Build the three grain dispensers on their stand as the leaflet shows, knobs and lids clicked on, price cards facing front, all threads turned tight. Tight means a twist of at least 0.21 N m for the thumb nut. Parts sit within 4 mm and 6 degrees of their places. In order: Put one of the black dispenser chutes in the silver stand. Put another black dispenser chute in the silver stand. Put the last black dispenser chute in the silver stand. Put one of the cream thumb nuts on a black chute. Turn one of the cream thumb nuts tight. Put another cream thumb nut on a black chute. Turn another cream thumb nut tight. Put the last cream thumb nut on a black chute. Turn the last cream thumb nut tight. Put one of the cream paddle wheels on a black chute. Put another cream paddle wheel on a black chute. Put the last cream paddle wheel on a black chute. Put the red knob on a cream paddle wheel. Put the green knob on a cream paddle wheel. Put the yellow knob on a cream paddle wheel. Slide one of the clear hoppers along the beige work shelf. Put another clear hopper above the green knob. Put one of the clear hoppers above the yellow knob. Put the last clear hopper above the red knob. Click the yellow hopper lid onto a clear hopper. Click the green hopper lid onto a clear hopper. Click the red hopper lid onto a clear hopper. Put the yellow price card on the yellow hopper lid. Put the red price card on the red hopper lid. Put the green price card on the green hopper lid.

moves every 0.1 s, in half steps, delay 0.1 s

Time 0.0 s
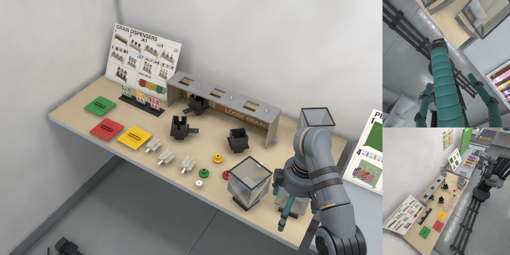C543 R573726402500600501555499584128e583683353

hold
R500498500
R500492500e500492500
R500486500e500484500
R500478500e500476500
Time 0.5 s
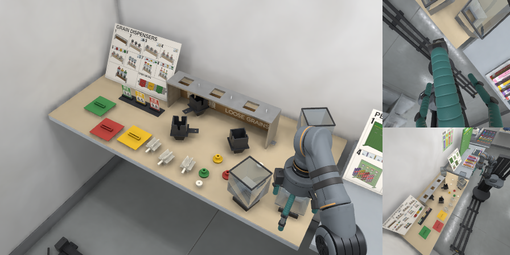C543 R573725403500600501555499584128e583683353

R500470500e500470500
R500464500e500462500
R500458500e500460500
R500452500e499460506
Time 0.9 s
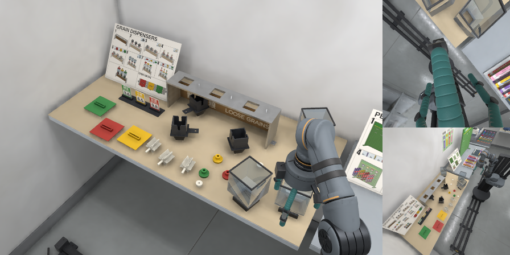C543 R573716402500600501555499584128e583674353

R500448500e499462508
R500452500e499460506
R500458500e500458502
R500458500e500460502
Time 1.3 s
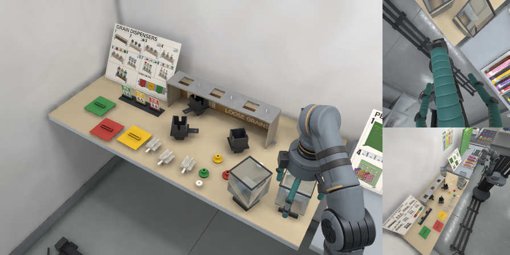C543 R573707402500600501555499584128e583667354

R500460500e500460500
R500462500e500460500
R500464500e500460500
R500460502e498460502
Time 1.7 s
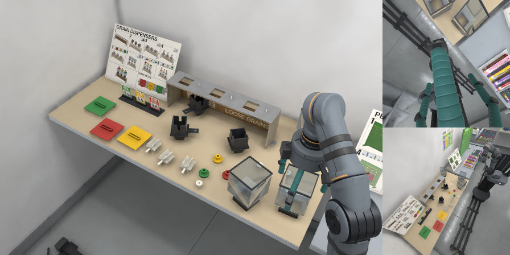C543 R573698402500600501555499584128e583659354

R500460500e500460500
R500460500e500460498
R500458500e500460500
R500458500e500458500
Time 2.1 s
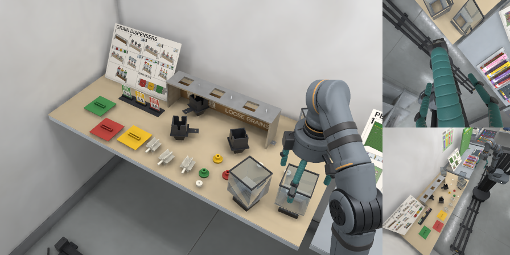C543 R573689402500600501555499584128e583650354

R500462500e500458498
R500458500e500460500
R500458500e500460502
R500460500e500460500
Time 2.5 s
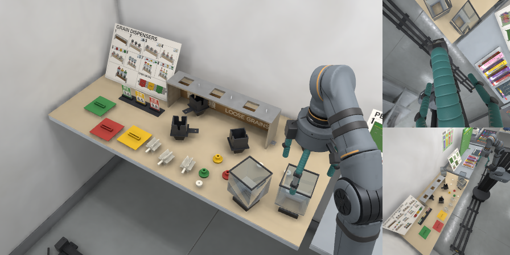C543 R573680402500600501555499584128e583641354

R500462500e500460498
R500460500e500460500
R500460500e500460500
R500458500e500460502
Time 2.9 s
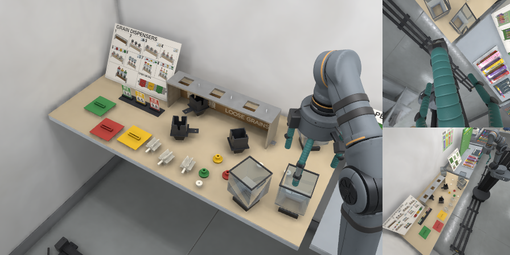C543 R573671402500600501555499584128e583632354

R500460500e500460500
R500460500e500460500
R500460500e500460500
R500460500e500460500
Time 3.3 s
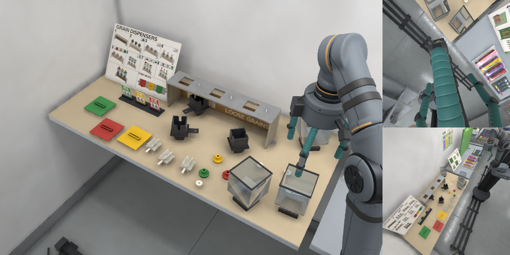C543 R573662402500600501555499584128e583623354

R500462500e500460500
R500462500e500460500
R500460500e500460500
R500460500e500458500
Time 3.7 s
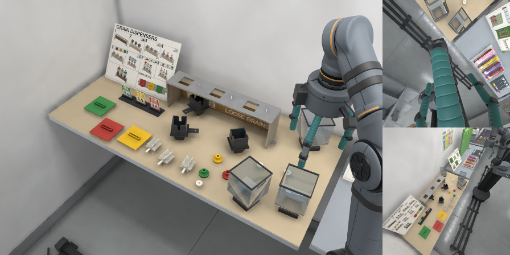C543 R573654402500600501555499584128e583614354

R500460500e500458500
R500458500e500460500
R500460500e500460500
R500468500e501460494
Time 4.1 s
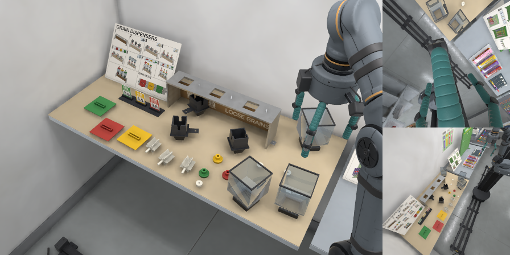C543 R573645402500600501555499584128e583605354

R500476500e501458490
R500482500e501472494
R500488500e500486498
hold
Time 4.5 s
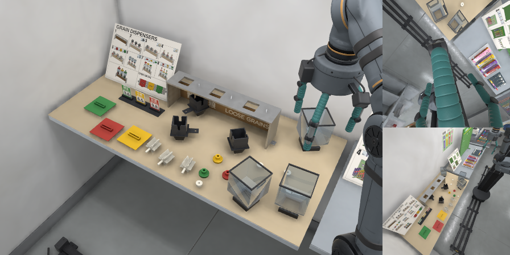C543 R573640402500600501555500584128e583597353

hold
hold
B502500498
B505500493
B510500485
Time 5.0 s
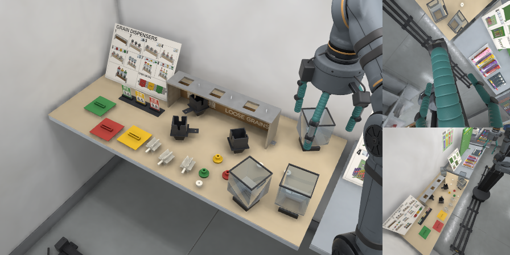C543 R573640403500600501555499583128e583597353

B516500478
B521500472
B526501466
R498500502 B531502459
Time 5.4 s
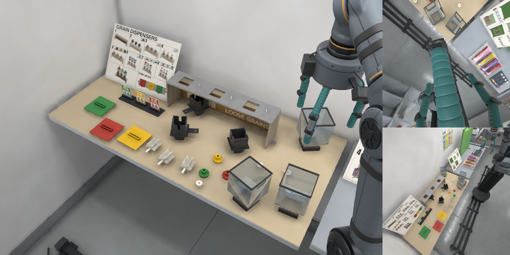C543 R576640408500600501561499579128e581597359

B535503453
B540505447
B544507442
B548510438
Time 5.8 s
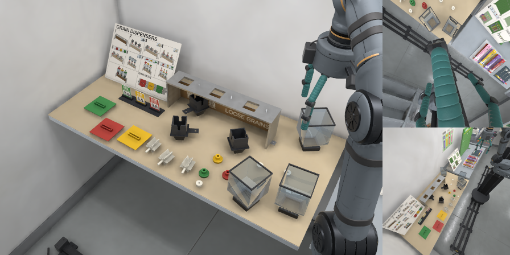C543 R579639417500600501571500571128e578597367

B552513434
B556517429
B557521425
B558525423
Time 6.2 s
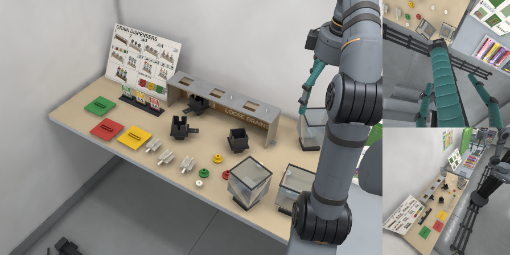C543 R583639428500600501584500555128e572597379

B558529420
B558533418
B556537417
B553541417
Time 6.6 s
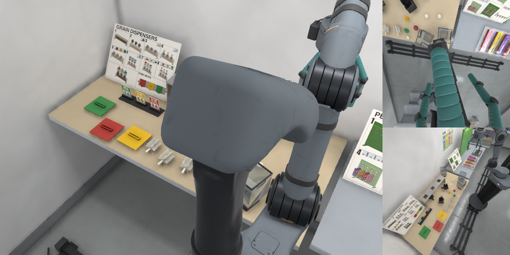C543 R585639434500600501594500533128e563597389

B550544417
B546545417
B542546417
B536547420
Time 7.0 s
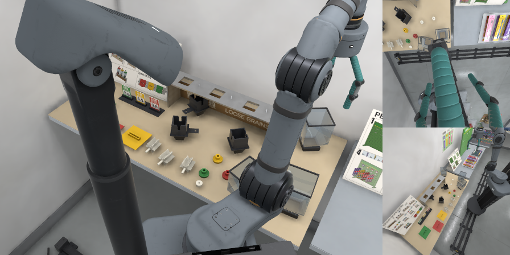C543 R586639434500600501600500508128e553597397

B531546423
B527544425
B522542428
B518540432
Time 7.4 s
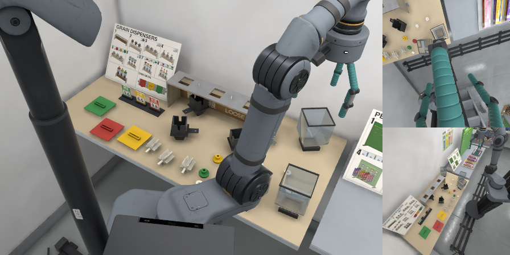C543 R584639428501600500599499484128e543597399

B514537435
B511533440
B508529446
B505526451
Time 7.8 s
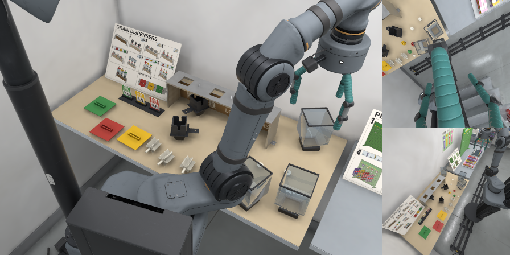C543 R580639418501600500594499465128e535597397

B504522457
B503518463
B502514469
B501511476
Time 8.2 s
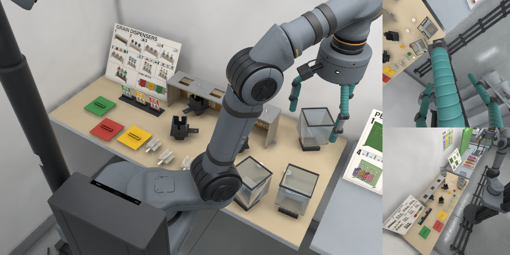C543 R578639409501600500588499452128e530597394

B500508483
B500505490
hold
hold
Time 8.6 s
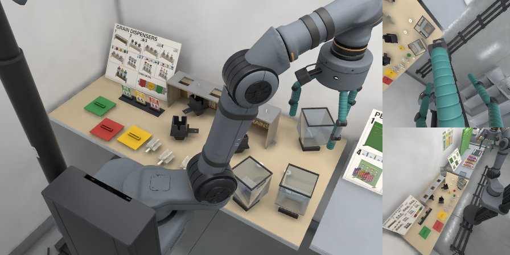C543 R576639404501600500585499447128e527597393

hold
hold
hold
R494526525502492500460
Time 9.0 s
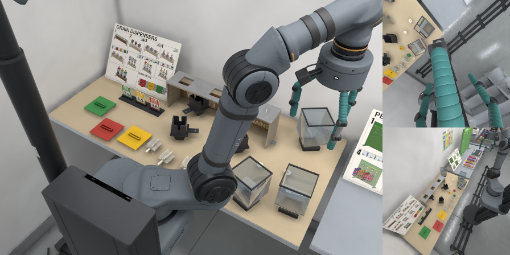C543 R577640404501600500585499447128e527597393

R490554551504482503460
R485572571504478503460
R484580581504476503460
R484582582506474503460
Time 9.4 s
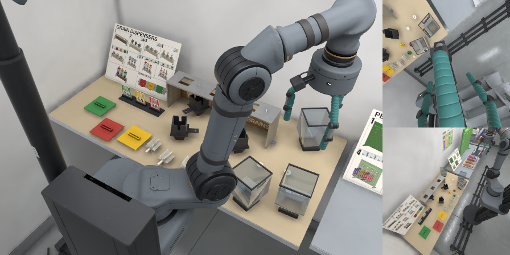C543 R575650413499600502590502457115e523596395

R484582582506472503460
R484582582506472503460
R484584582506474503460
R484584582506474503460
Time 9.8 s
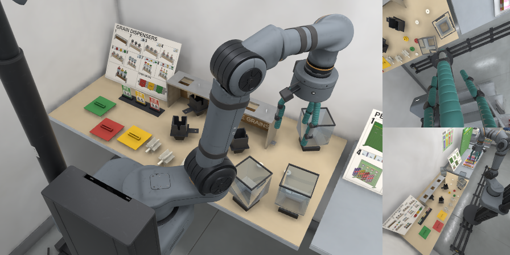C543 R571670434495600504597506479075e524597404

R484582582505474505460
R484582582505474505466
R484584581505474505500
R484584581506472503500
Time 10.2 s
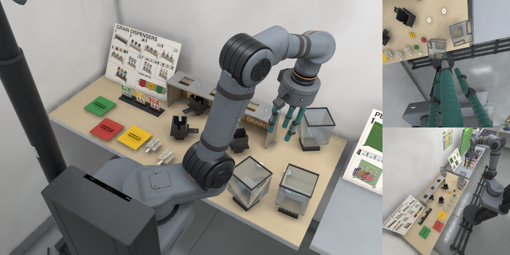C543 R568686449490599505599510496043e529599413

R484582582506472503500
R484582582505474505500
R484584582505474505500
R484584582505474505500
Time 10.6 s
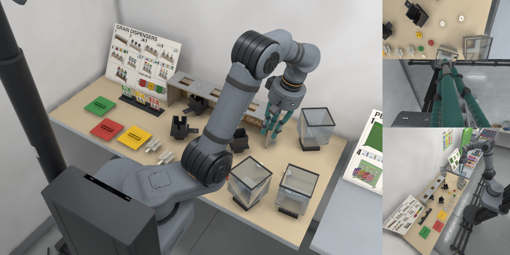C543 R565705467485599505598514516028e537606428

R484584582503472505500
R486584583503472505500
R486584583503474505500
R486584581503474505500
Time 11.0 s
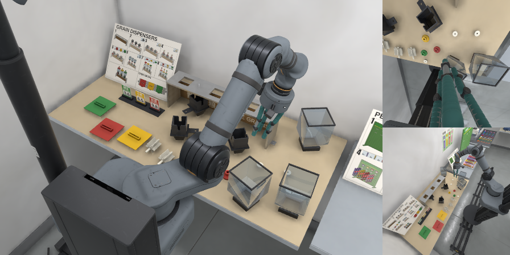C543 R562723485479598502592519536028e544620446

R484584581503474505500
R484584581503474505500
R486580579503474505500
R490568567502478502500
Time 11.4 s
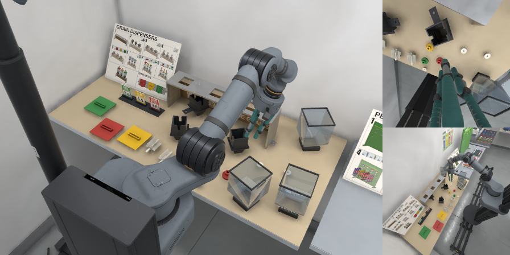C543 R558741502474597498582523553028e546640464

R492554553502484502500
R496532530
R499512510502498498500
hold
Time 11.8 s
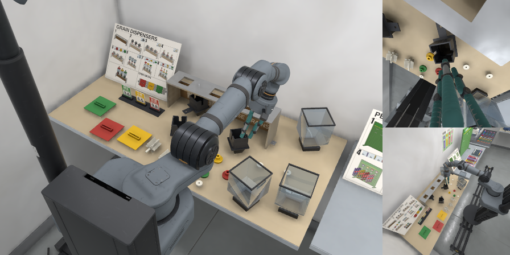C543 R556753513472596495574525562028e544660473

hold
R502500502
hold
hold
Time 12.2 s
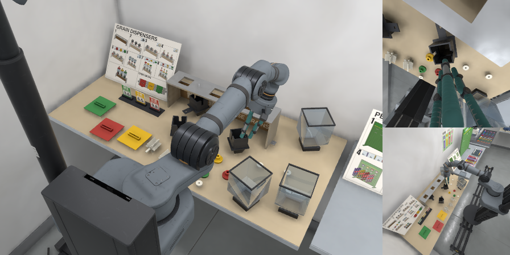C543 R557753513473596495574524563028e544659473

hold
R494522499502500500500
R486544500502500498500
R484548500
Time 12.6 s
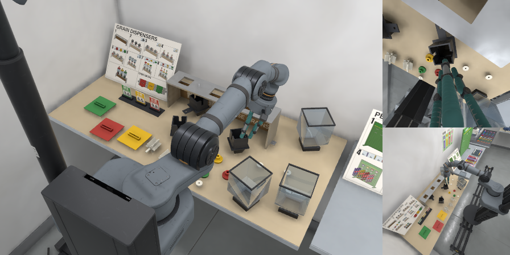C543 R556755513473596496574524563028e544660473

R488540500
R494526499
hold
hold
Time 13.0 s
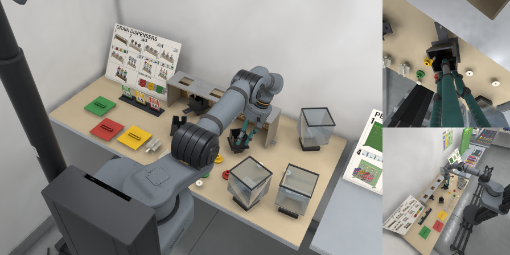C543 R553763513474596496574523563028e543664474

R500498500500500500472
hold
R500500500
hold
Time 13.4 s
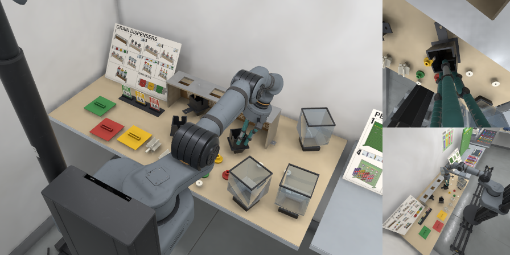C543 R553763513474596496574523563020e543663474

hold
hold
hold
hold
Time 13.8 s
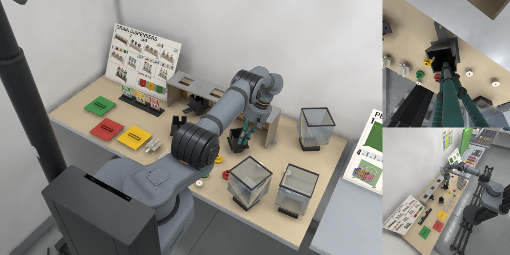C543 R553763513474596496574523563009e543663474

hold
hold
R493478491
R489454482500504500500
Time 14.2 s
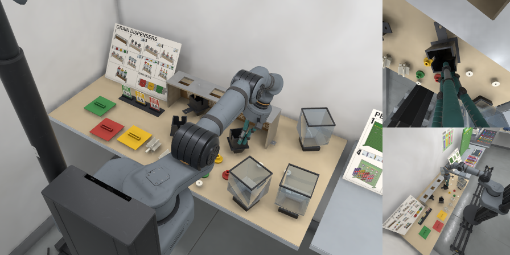C543 R553763513474596496574523563009e543661474

R489436482500522500500
R486432486500542502500
R474430484500556502500
R461430478500562502500
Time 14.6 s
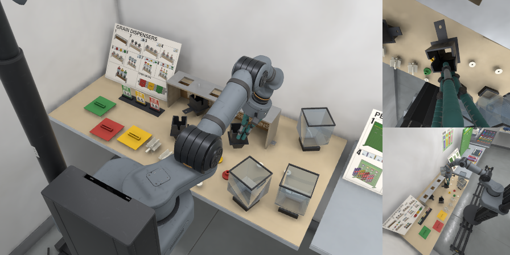C543 R551751510474597501584522549009e543646469

R451432475498564502500
R451436477498562502500
R462442498498558502500
R480446523497554504500
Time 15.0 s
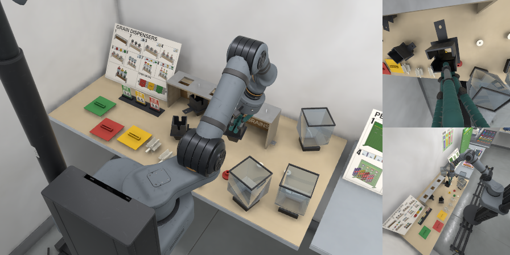C543 R541736506478596514598522505009e535624459

R499452550497556504500
R516458569500562500500
R527464577500566500500
R535468580500568498500
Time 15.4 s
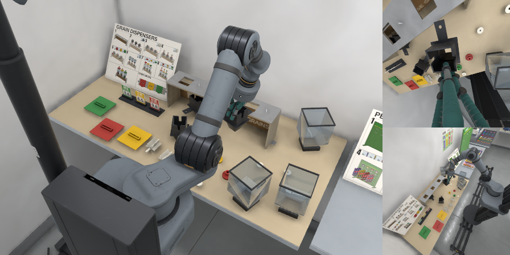C543 R541726515484596522590523462009e529618459

R538472583500570498500
R538474585502570498500
R538476585503568496500
R539478581501566496500
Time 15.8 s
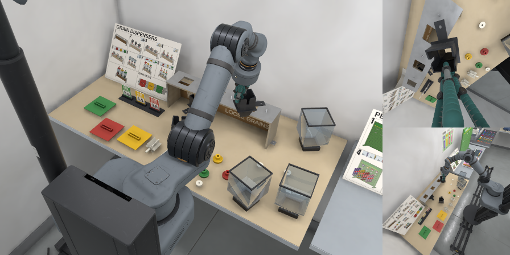C543 R549719533497596526558523422009e525621467

R535490578501564496500
R534506572503560496500
R525524552503550496500
R518534531503540496500
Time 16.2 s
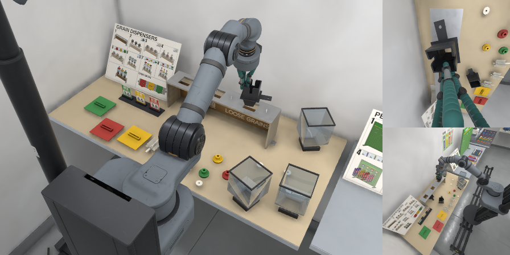C543 R556717549510596524515523404009e522634480

R510524516502524498500
R503508505
hold
hold
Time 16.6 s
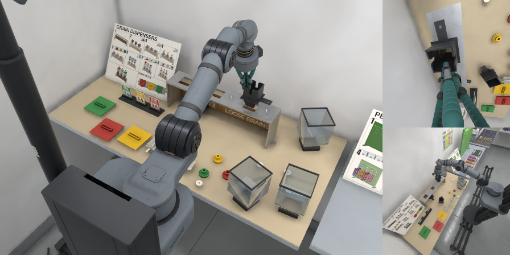C543 R559722554515596523497524403009e521642485

hold
hold
hold
R498514498500502498500
R498528498
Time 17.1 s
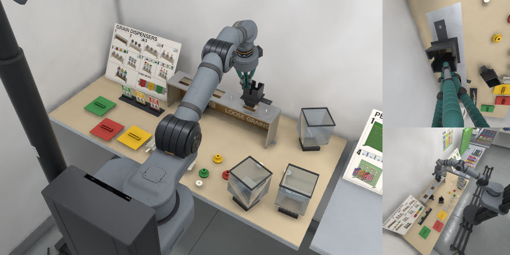C543 R559722554515596523497524403009e520642485

R498534498
R500532500
R500530500
R498528498
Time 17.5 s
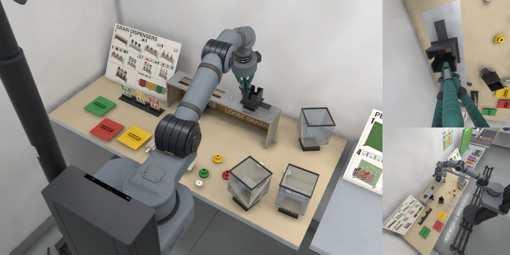C543 R558728553516596523496524403009e520643485

R500526500
R500522500
R500514500
hold
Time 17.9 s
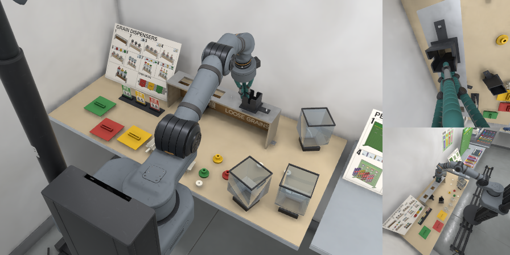C543 R558734553516596523496524403009e521646486

hold
hold
hold
R500504498500500500517
hold
